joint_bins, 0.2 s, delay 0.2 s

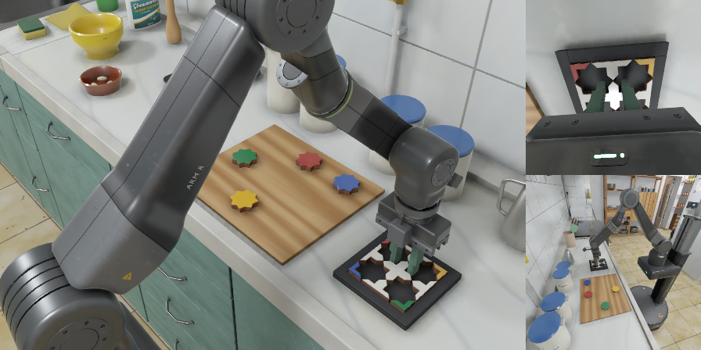R joints 6 52 82 0 46 -9, 584 -122 28, 0 0 -100, 4 -100 0, 25. Torso joints 481. Base. Camera -22 -480 773, 49 60 -63, 76 -65 -2

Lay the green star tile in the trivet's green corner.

128 123 128 128 133 128 70 128 128 128 128
